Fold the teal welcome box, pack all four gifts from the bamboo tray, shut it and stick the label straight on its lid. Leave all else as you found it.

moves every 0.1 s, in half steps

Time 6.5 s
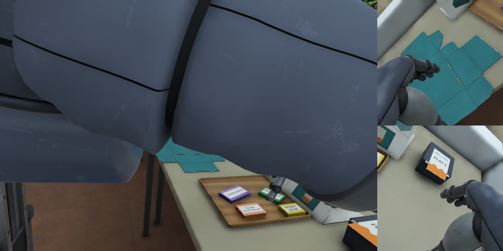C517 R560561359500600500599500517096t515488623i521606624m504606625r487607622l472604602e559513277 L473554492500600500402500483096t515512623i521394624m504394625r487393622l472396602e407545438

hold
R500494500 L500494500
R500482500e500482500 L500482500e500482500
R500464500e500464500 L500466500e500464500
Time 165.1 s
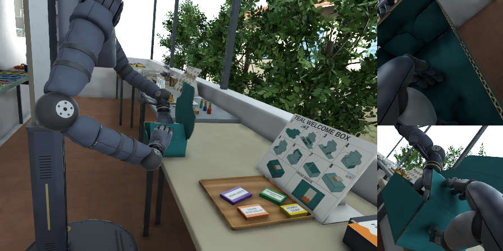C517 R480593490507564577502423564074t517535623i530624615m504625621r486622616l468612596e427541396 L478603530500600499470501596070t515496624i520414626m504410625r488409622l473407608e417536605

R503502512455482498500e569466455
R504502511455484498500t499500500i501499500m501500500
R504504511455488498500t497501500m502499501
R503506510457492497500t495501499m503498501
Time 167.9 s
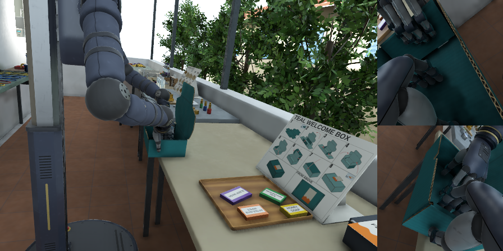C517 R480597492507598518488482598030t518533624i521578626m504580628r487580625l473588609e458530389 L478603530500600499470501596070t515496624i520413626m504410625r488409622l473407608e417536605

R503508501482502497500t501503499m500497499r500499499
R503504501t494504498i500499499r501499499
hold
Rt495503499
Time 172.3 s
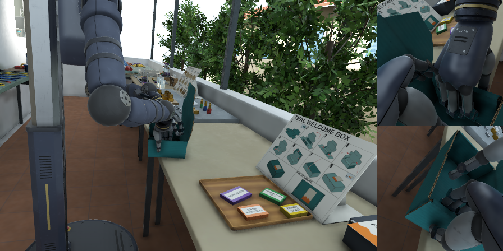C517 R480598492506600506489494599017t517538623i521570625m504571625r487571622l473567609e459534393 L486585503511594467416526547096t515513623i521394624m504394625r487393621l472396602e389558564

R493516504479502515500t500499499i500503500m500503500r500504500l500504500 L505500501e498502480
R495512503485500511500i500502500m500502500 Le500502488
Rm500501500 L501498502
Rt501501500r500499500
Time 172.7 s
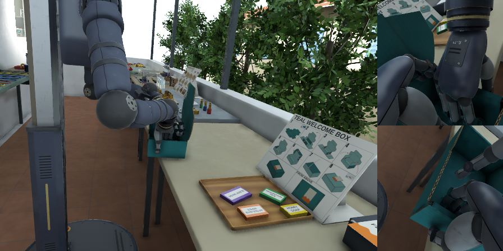C517 R479600492497600494489505599024t517535622i521574625m504575625r487575622l473571609e461537397 L487584503510594467416526547096t515513623i521394624m504394625r487393621l472396602e389558561

Rr500497500
Rr500496500
Rt498498501i500498500m500498500r500499500
Rt499512496i500490498m500494498r501497499
Rt502525489i500484496m501491497r501496499
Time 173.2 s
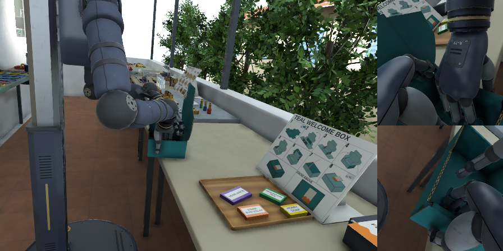C517 R479600492497600494489505599023t516535623i521572625m504573625r487572622l473571609e461538397 L486584503511594467416526547096t515513623i521394624m504394625r487393621l472396602e389558561

Rt503529486i499484496m501491497r500495499
Rt503528486i499484496l500499500
Rt503527487i499484496m500491498
Rt503525488i500484496r500496499
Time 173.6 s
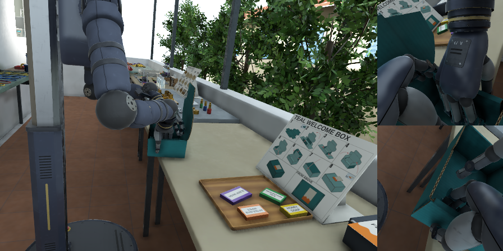C517 R479600492497600495489505599014t517541621i521569624m504570624r487570621l473571609e461537397 L486584503511594467416526547096t515513623i521394624m504394625r487393621l472396602e389558561

Ri500483495m500492498r501496499l500498500
Rm500492498r501496499l499497500
Rt502518491i499485496m500493499
Rr500498500l500498500
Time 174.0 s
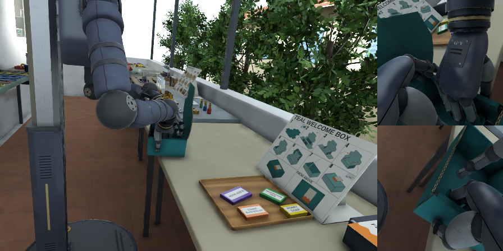C517 R479600492497600495489505599004t517546620i521565624m504566624r488566620l472568609e461537397 L486584503510594467416526547096t515513623i521394624m504394625r487393621l472396602e389558561

Ri499484495m500493498l500498500
Rt503520490i500483495m500492498l500498500
hold
hold
Rt502522489i499483494m501492497r500498500l500498500
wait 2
Rt503523488i499482494m500491496r500497499l500499500 L499508494
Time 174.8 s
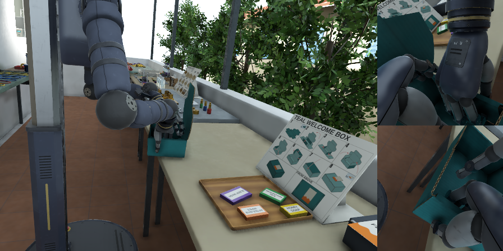C517 R479600492497600495489505599004t517546621i521565625m504565625r488565621l472564609e461537397 L486584503510594467416526547096t515513623i521394624m504394625r487393621l472396602e389558561

L499514487
L498518489
L500518496
L500518500
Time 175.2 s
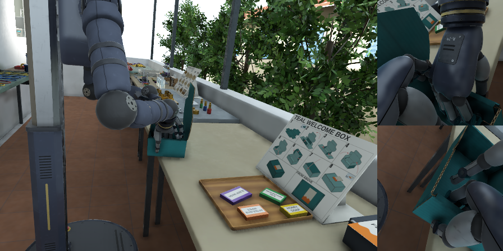C517 R479600492497600494489505599004t517546621i522565625m504565624r488565621l472564609e461537397 L486588502511594467416526547096t515513623i521394624m504394625r487393621l472396602e389558560

L500518500
hold
L497514499
hold
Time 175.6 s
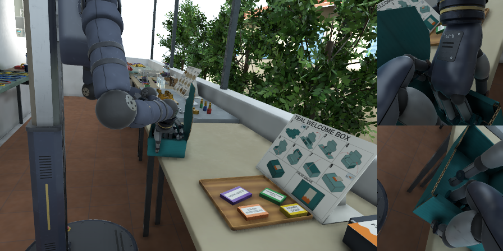C517 R479600492497600494489505599004t517546621i522565625m504565624r488565621l472564609e461537397 L486588502513593466416528546096t515513623i521393624m505393624r487393621l472396602e388558560

Li500502500
Rt502519490i499484494r500498500l500499500 Li500502501
Rt501512495i499489496m501493497r500499500 L499514498
Rt500506498i499492498m500495498 Lm499503502
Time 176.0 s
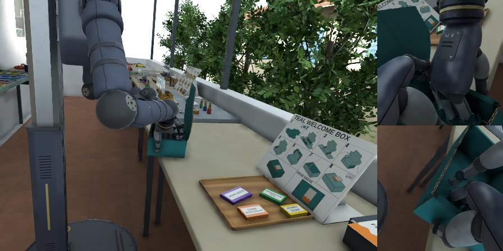C517 R479600492497600495489505599004t517545622i521565625m504565624r488564621l472563609e461537397 L486589502513593465416529546096t515513623i521394624m505392624r487393621l472396602e388558560

Rt500502499i499494498m500496498 L500516500
Rt500501500i500496499m500497499r500501500 L500518500m498503502
Rt499500500i500497499m500498499
Rt500499500i500498500m500499500 L498520501m497504502
